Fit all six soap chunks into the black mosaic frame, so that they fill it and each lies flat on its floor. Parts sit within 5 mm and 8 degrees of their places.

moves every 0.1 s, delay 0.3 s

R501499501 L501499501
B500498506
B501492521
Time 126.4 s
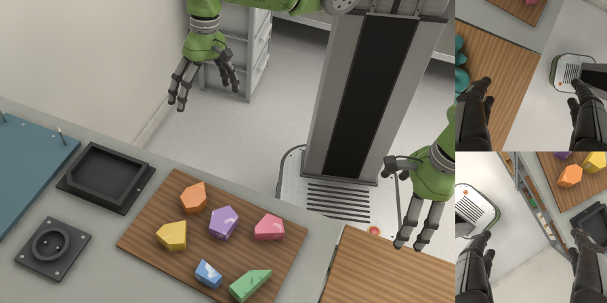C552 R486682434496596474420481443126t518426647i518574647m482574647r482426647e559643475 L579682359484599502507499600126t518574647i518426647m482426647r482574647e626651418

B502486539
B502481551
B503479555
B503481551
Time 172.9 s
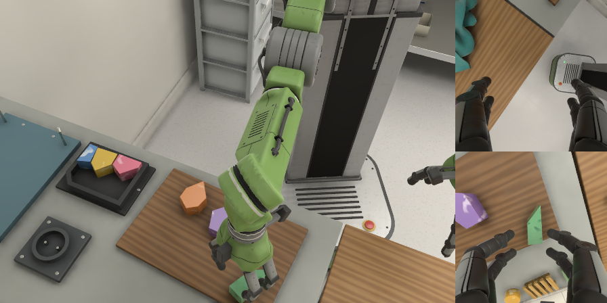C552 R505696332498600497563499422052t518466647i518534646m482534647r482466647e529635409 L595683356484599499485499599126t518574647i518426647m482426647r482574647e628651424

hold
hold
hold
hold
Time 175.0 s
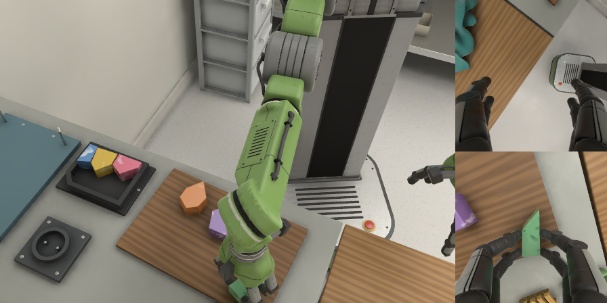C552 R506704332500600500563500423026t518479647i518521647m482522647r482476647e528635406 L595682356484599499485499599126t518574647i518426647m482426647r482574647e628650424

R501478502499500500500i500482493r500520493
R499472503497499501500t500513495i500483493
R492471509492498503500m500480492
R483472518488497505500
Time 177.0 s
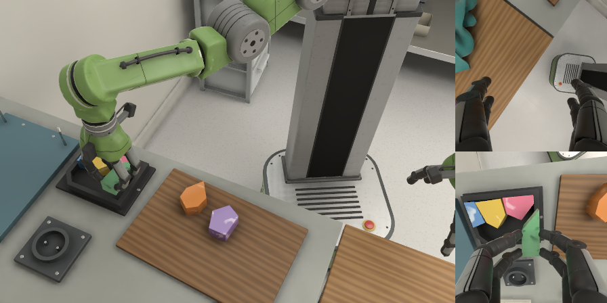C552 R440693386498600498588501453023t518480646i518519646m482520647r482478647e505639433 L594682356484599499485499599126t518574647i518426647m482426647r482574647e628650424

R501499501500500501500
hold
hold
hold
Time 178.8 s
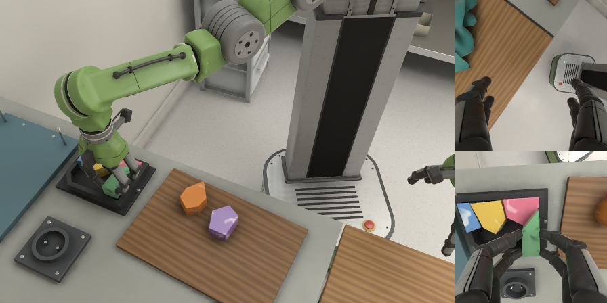C552 R440700387501600499590499455023t518480646i518519646m482520647r482478647e503640433 L595682356484599499485499599126t518574647i518426647m482426647r482574647e628650424

hold
R501500501
R501500501500499500500
Rm500481493r500520492
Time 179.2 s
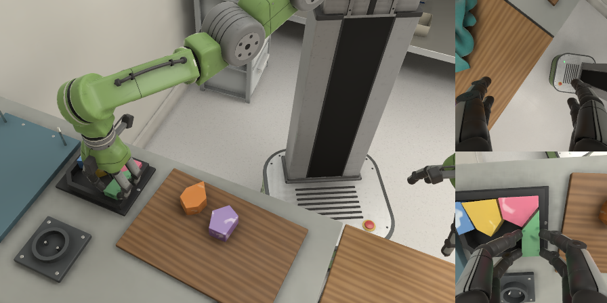C552 R440702387501600499590499455023t518480646i518519646m482520647r482478647e503640432 L595682356484599499485499599126t518574647i518426647m482426647r482574647e628650424

hold
Rt500510497i500487495m500486495r500515495
Rt500503499i500495499m500495499r500505499
R501500501t500499500i500501500m500501500r500499500
Rt500499500i500501500m500501500r500499500
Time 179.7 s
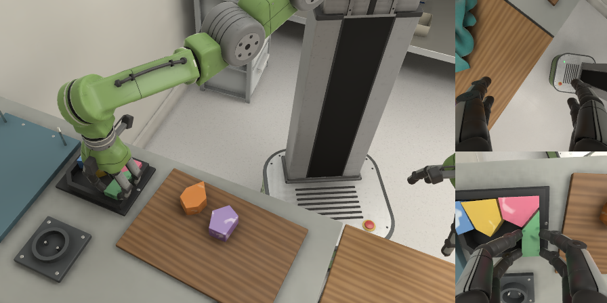C552 R440703387501600499590499456023t518480646i518520646m482521647r482478647e503640432 L595682356484599499485499599126t518574647i518426647m482426647r482574647e628650424

Rt500498500i500501500m500501500r500498500
Rt500498500i500502500m500502500r500498500
R502498501499500501500t500494500i500506500m500506500r500495500
R505495500497500505500t500490500i500511500m500511500r500490500
R511490498493501509500t500485500i500515500m500515500r500486500
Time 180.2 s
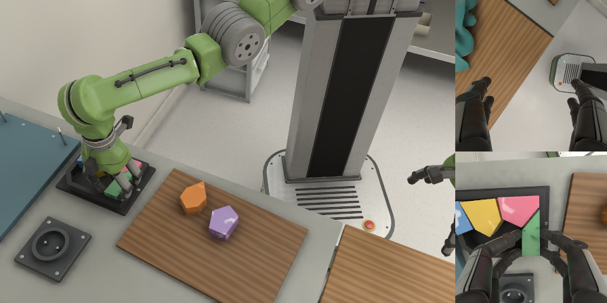C552 R440703387501600499590499456028t518478647i518522647m482523647r482475647e502640432 L595682356484599499485499599126t518574647i518426647m482426647r482574647e628650424

R525484494489502513500t500487500i500513500m500513500
R540480490486502516500t500492500
R554477486484502513500
R563478482485503508500i500502500
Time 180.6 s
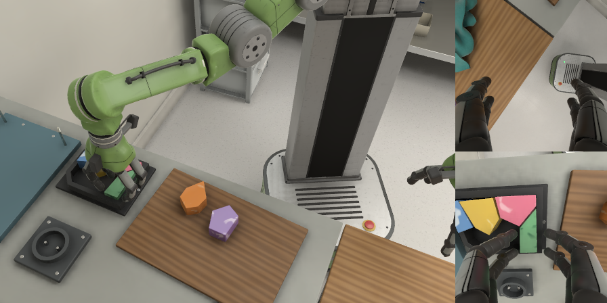C552 R443700385491599492589505455053t518465647i518534647m482535647r482464647e513647438 L594682356484599499485499599126t518574647i518426647m482426647r482574647e628650424

R565486479491503499500
R564495477499502492500
R559504475507502487500
R553510476513503484500
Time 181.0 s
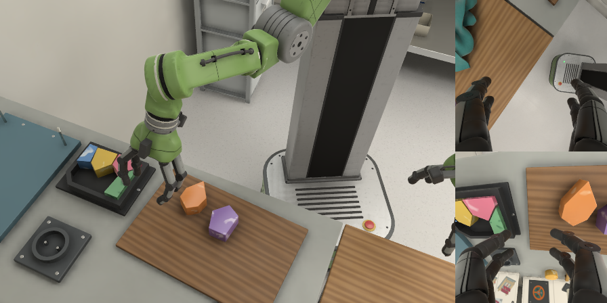C552 R462692379474593474586510451064t518460647i518540647m482540647r482460647e531652448 L595682356484599499485499599126t518574647i518426647m482426647r482574647e628650424

R542511483517502485500
R531510491517501488500
R518507497511501493500
R507504501505500497500
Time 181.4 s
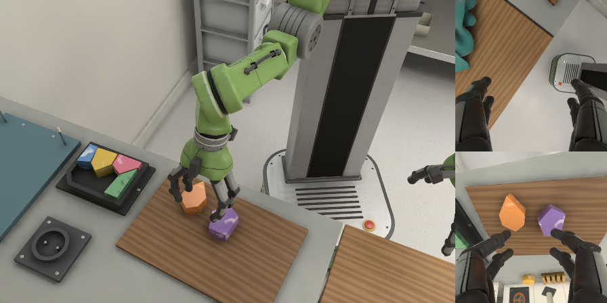C552 R490694367491598485585500447064t518460647i518540647m482541647r482460647e533647441 L595682356484599499485499599126t518574647i518426647m482426647r482574647e628650424

R502502502502500498500
hold
hold
R501500500
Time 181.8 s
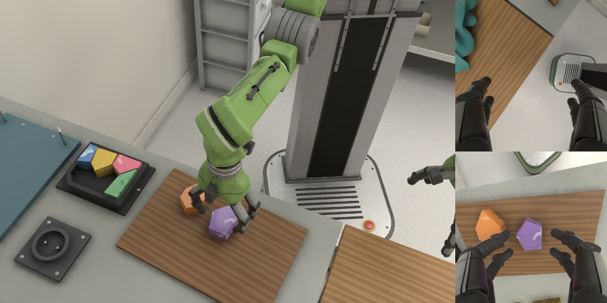C552 R497697366499600500584500446064t518460647i518540647m482541647r482460647e531644435 L595682356484599499485499599126t518574647i518426647m482426647r482574647e628650424

hold
hold
hold
R501503501t500503500i500497500m500497500r500503500
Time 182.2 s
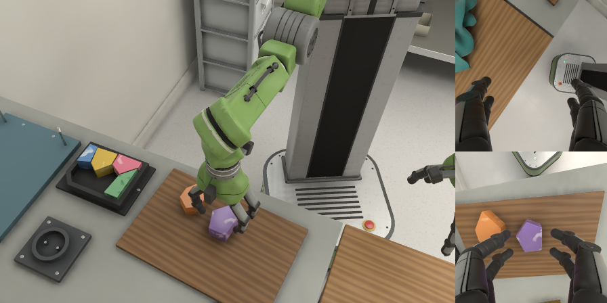C552 R497697366500600500584500446064t518460647i518540647m482541647r482460647e531644435 L595682356484599499485499599126t518574647i518426647m482426647r482574647e628650424

R501508501t500505500i500495500m500495500r500505500
R501511501500499501500t500505500i500495500
R501512500t500505500i500495500m500495500r500505500
R501509501t500505500i500495500m500495500r500505500
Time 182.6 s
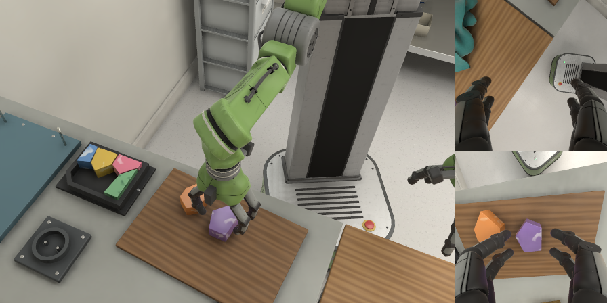C552 R497698366500600500584500446064t518460647i518540647m482540647r482460647e531644435 L595682356484599499485499599126t518574647i518426647m482426647r482574647e628650424

R501504501t500505500i500495500m500494500r500505500
R501501501t500505500i500495500m500494500r500506500
Rt500505500i500494500m500494500r500506500
Rt500506500i500494500m500493500r500506500
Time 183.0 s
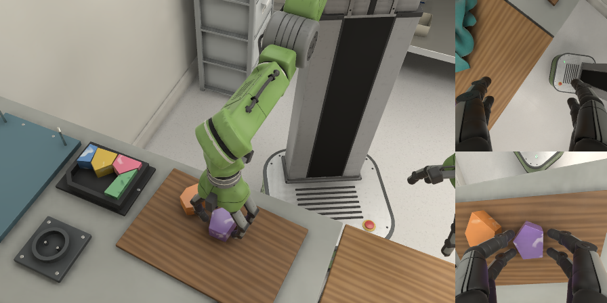C552 R497703366499600500584501447049t518468647i518533647m482533647r482467647e531646435 L595682356484599499485499599126t518574647i518426647m482426647r482574647e628650424

Rt500502500i500494500m500497500r500501500
Rt500505499i500493498m500492498r500508498
R501498501t500510497i500486496m500485495r500515495
R501494501t500514496i500481494m500479493r500521493
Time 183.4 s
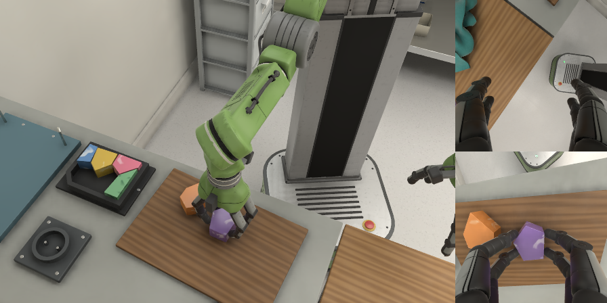C552 R497704366499600500584501446040t518472647i518528647m482528648r482471647e531646435 L595682356484599499485499599126t518574647i518426647m482426647r482574647e628650424

R501487501
R500479502499500500500t500513496i500482494
R498473502497500501500
R489470504492500504500
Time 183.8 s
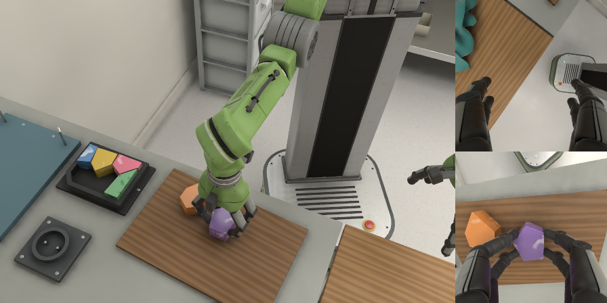C552 R497701366499600500584501447037t519474647i518527647m482527647r482473647e531646435 L595682356484599499485499599126t518574647i518426647m482426647r482574647e628650424

R478471507487500507500
R464477517485500511500
R452485526485500514500
R443492528489500514500
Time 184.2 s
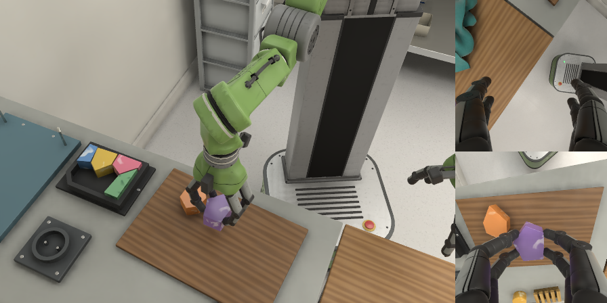C552 R493691366495599491585499447037t519474646i518527646m482527647r482473647e532644438 L595682356484599499485499599126t518574647i518426647m482426647r482574647e628650424

R437498527494500512500
R434503525502500507500
R433507525508500501500
R436510523513500494500
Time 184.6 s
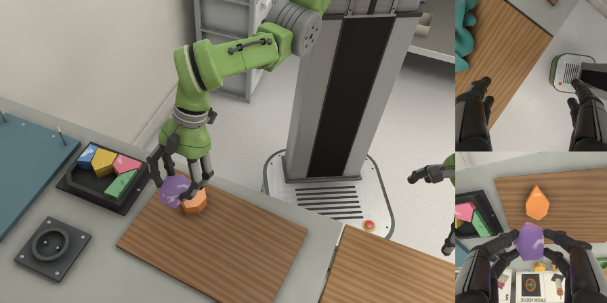C552 R467685378476593472584506446037t519474646i518527646m482527647r482473647e532650449 L595682356484599499485499599126t518574647i518426647m482426647r482574647e628650424

R441512521515500488500
R454511516514500485500
R470509512512500486500
R486506507507500491500
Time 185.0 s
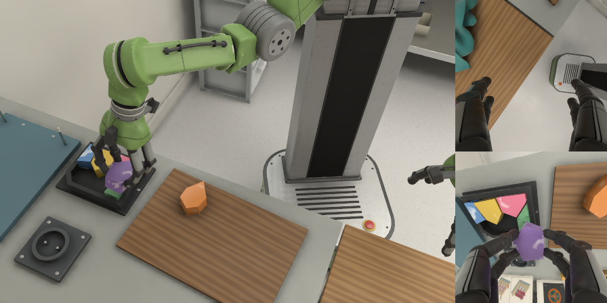C552 R439690388484598488585507448037t519474646i518527646m482527647r482473647e512643439 L595682356484599499485499599126t518574647i518426647m482426647r482574647e628650424

R497504503503500496500
R502502502501500499500
R502500501
hold
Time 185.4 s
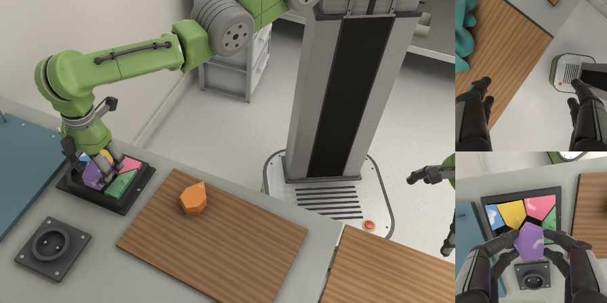C552 R431694391500600499586500449037t519474646i518527646m482527647r482473647e498635433 L594682356484599499485499599126t518574647i518426647m482426647r482574647e628651424

hold
hold
hold
hold
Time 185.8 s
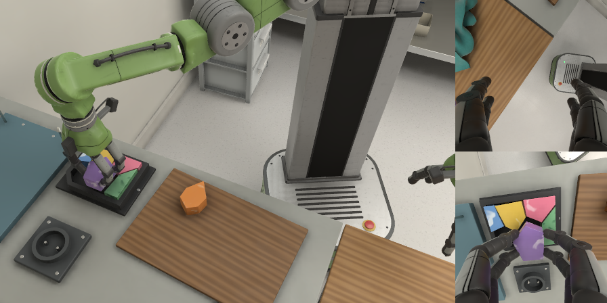C552 R431695391500600500586500449037t519474646i518527646m482527647r482473647e497634433 L595682356484599499485499599126t518574647i518426647m482426647r482574647e628650424

hold
hold
R501500501501500500500
R500501501
R501503501
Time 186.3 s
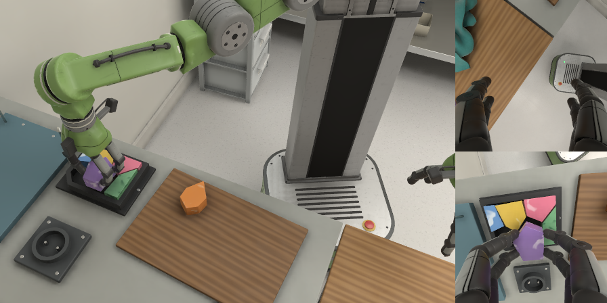C552 R431695391500600500586500449037t519474646i518527646m482527647r482473647e497634433 L595682356484599499485499599126t518574647i518426647m482426647r482574647e628650424

R502504502
R504505504
R505504505
R504504504
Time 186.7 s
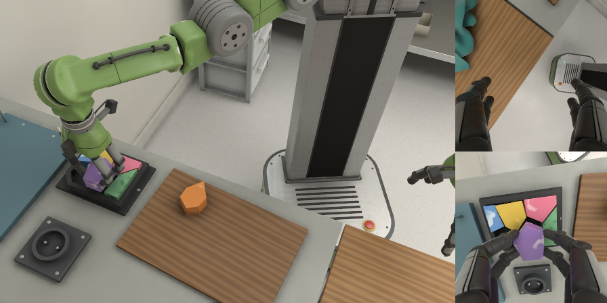C552 R431696391500600501586500449037t519474646i518527646m482527647r482473647e497634432 L595682356484599499485499599126t518574647i518426647m482426647r482574647e628650424

R502504502
R501504501
hold
R501500501
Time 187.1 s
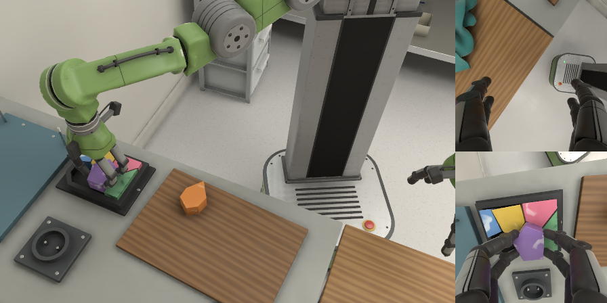C552 R432699393500600501586500449037t519474646i518527646m482527647r482473647e498636433 L595682356484599499485499599126t518574647i518426647m482426647r482574647e628650424

R501499501
hold
hold
R501499501t499509497i501486496m501485496r501515496
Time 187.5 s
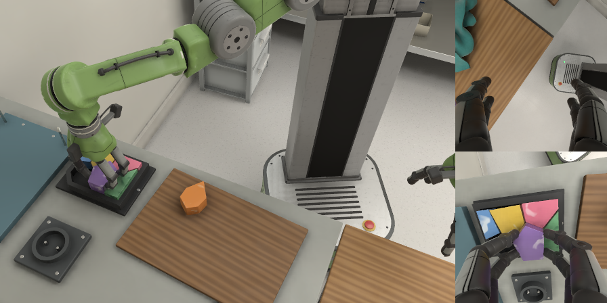C552 R432700393500600501586500449037t519474646i518527646m482527647r482473647e498637433 L595682356484599499485499599126t518574647i518426647m482426647r482574647e628650424

R501500501t500503499i500495499m500495499r500505499
Rt500499500i500501500m500501500r500499500
Rt500499500i500501500m500501500r500499500
Rt500499500i500502500m500502500r500499500
R502498501499500501500t500498500i500502500m500502500r500498500
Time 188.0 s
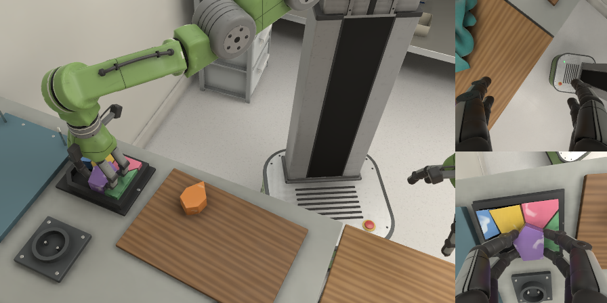C552 R432700393500600501586500449038t519473646i518527646m482527647r482472647e498637433 L595682356484599499485499599126t518574647i518426647m482426647r482574647e628650424

R505495501497501504500t500494500i500506500m500506500r500495500
R510492500494502509500t500489500i500510500m500510500r500490500
R522488497489503514500t500490500i500510500m500510500r500491500e542528522
R535484495485505517500e556532529
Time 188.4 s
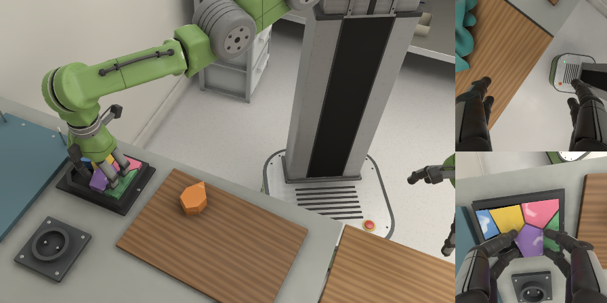C552 R432700392499600500586501449042t519471647i518529647m482530647r482470647e499637434 L595682356484599499485499599126t518574647i518426647m482426647r482574647e628650424

R547481492485507514500e558526531
R554482489486508509500e552516528
R555489488491509500500e537507519
R554497487497509492500
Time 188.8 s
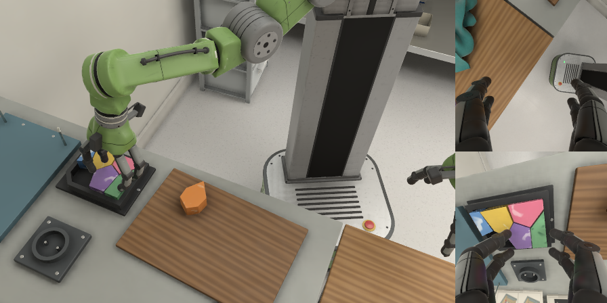C552 R440696390480597486582509444063t519460647i518539647m482540647r482461647e516648443 L594682356484599499485499599126t518574647i518426647m482426647r482574647e628651424

R550505485505508485500
R546511485511508482500
R535511489514506483500
R525510494514504485500
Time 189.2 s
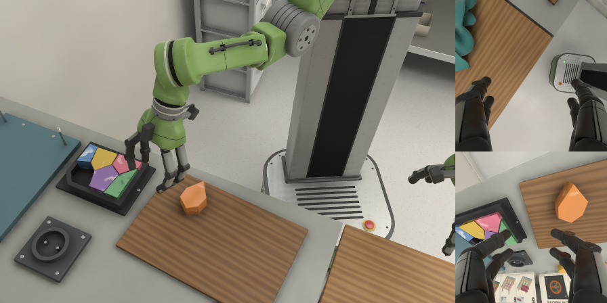C552 R464690385474594477574504433065t519460647i518540647m482541647r482460647e533651451 L595682356484599499485499599126t518574647i518426647m482426647r482574647e628650424

R514508498509502490500
R506505500505501495500
R503502501
R501500501
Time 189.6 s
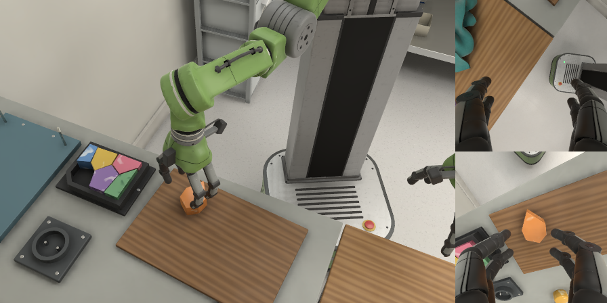C552 R479695380496600496567500426065t519460647i518540647m482541647r482460647e529645443 L594682356484599499485499599126t518574647i518426647m482426647r482574647e628650424

R501500501
hold
hold
hold
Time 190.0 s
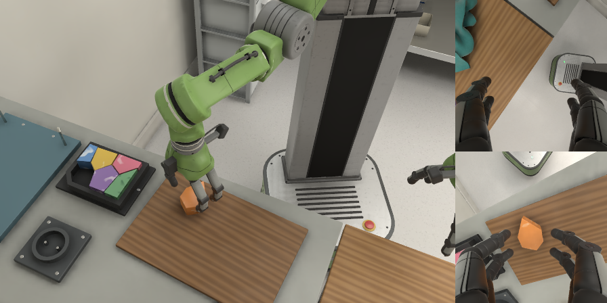C552 R481697380500600500567500425065t519460647i518540647m482541647r482460647e528644440 L595682356484599499485499599126t518574647i518426647m482426647r482574647e628650424

hold
R501503502t499505500i500495500m500495500r500505500
R501508502
R501511501t500505500i500495500m500495500r500505500
R501512501500499501500t500505500i500495500m500495500r500505500
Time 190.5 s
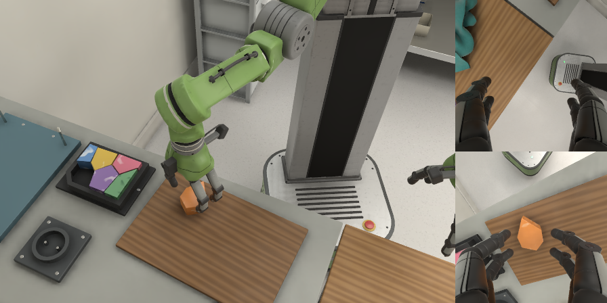C552 R481698380500600500567500425063t519461647i518540647m482540647r482461647e528645440 L595682356484599499485499599126t518574647i518426647m482426647r482574647e628650424

R501509501t500505500i500495500m500494500r500505500
R501505501t500505500i500495500m500494500r500505500
R501502501t500505500i500495500m500494500r500505500
Rt500505500i500495500m500494500r500506500
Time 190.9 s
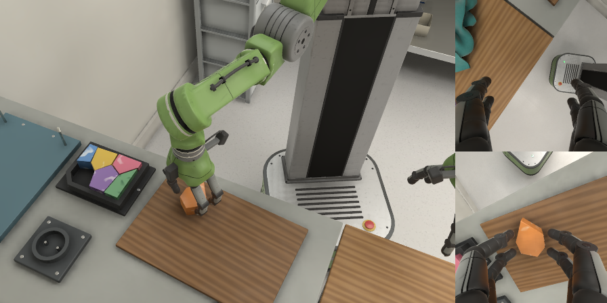C552 R481703380500600501567501426051t518467647i518534647m482534647r482466647e528646441 L595682356484599499485499599126t518574647i518426647m482426647r482574647e628650424

Rt500501500i500495500m500494500r500506500
Rt500499500i500495500m500499500r500506500
Rt500504499i500495499m500494498r500505499
R501498501t500510497i500489497m500487496r500512496
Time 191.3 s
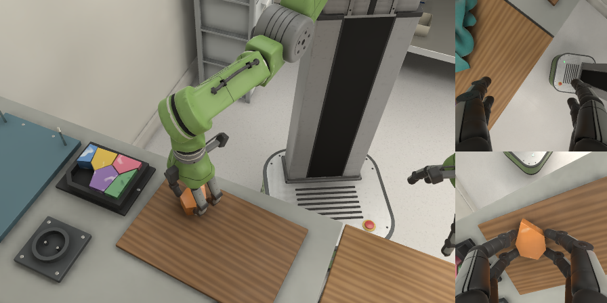C552 R481704380499600500567501426041t518472647i518528647m482528647r482472647e528647441 L595682356484599499485499599126t518574647i518426647m482426647r482574647e628650424

R501493501t500514496i500482494m500480493r500519493
R501487501t500514496i500481493m500480493r500520493
R501479501499500500500i500481494m500480494r500519494
R499472501498502501500
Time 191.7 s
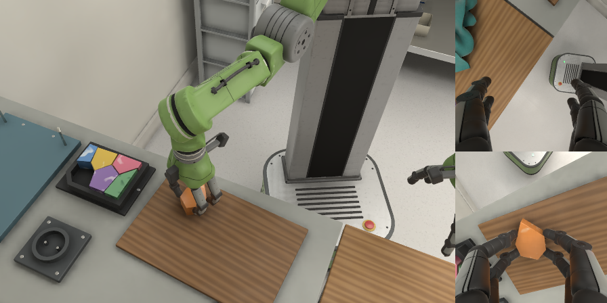C552 R481703380499600500567501426038t518473646i518527647m482527647r482474647e528646441 L595682356484599499485499599126t518574647i518426647m482426647r482574647e628650424

R493469502494507504500
R486471505490514507500
R475477508486525508500
R467484510483534508500
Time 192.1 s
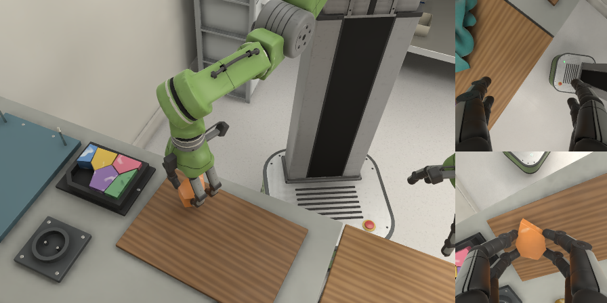C552 R480692380496600496564499423037t518473646i518526646m482526646r482474646e529644442 L595682356484599499485499599126t518574647i518426647m482426647r482574647e628650424

R463492513482538506500
R461498515482541504500
R459500514485542500500
R458499512487541497500
